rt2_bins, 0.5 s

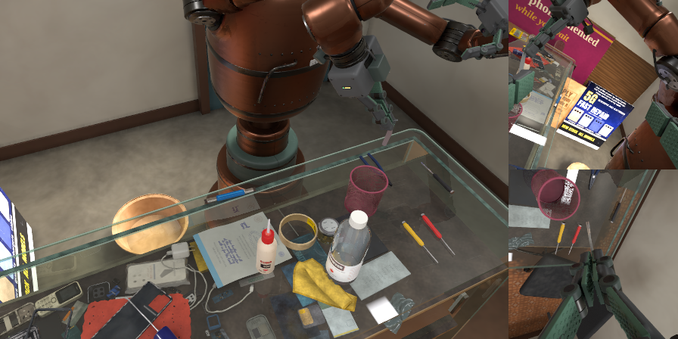R 649 -62 291, 18 53 -83, -57 74 36, 2. L 519 175 377, -7 -100 -7, -95 5 32, 138. Camera 1122 -583 814, -62 31 -72, 42 91 3

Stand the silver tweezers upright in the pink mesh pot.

0 126 138 97 89 100 186 255 128 128 128 128 128 128 0
